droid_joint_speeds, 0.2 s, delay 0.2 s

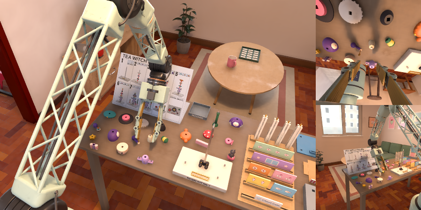R joints 6 41 107 -7 68 -5, 572 -97 93, -60 -6 -80, 7 -100 2, 67. Torso joints 13. Camera -125 -415 956, 70 27 -66, 38 -92 3

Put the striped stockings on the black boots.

[-0.34, -0.05, 0.19, 0.18, -0.16, 0.15, 0.62, 0.000]
